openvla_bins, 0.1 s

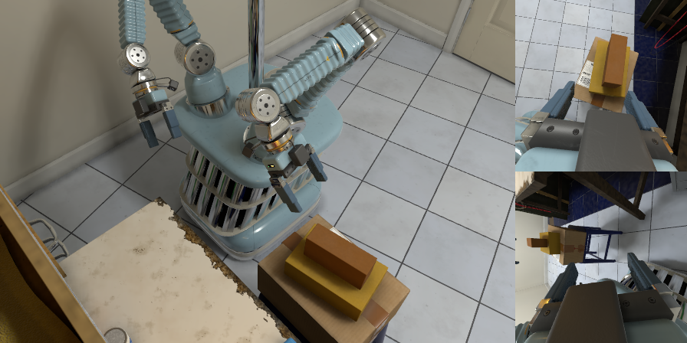R -254 -91 1195, 34 93 11, -73 19 65, 94. L 110 43 962, 49 79 37, -59 62 -51, 94. Camera 1562, 0 -64 -77

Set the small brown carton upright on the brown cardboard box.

done
